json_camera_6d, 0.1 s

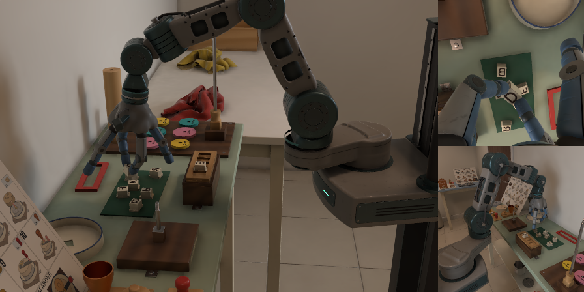R -208 43 1393, -12 91 39, -52 -39 76, 19, tips 0 -17 157, 102 0 154, 0 21 157, -102 0 154. Camera 1577, -1 -91 -41
{"arm": {"position": [-0.208, 0.043, 1.393], "rotation": [-0.844, 0.115, -0.523, -0.523, -0.391, 0.758], "gripper": 0.019, "thumb": [0.000, -0.017, 0.157], "index": [0.102, 0.000, 0.154], "middle": [0.000, 0.021, 0.157], "ring": [-0.102, 0.000, 0.154]}}

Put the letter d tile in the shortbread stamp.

{"arm": {"position": [-0.158, 0.036, 1.403], "rotation": [-0.641, 0.170, -0.748, -0.741, -0.389, 0.547], "gripper": 0.005, "thumb": [0.000, -0.007, 0.152], "index": [0.102, 0.000, 0.154], "middle": [0.000, 0.003, 0.148], "ring": [-0.102, 0.000, 0.154]}}
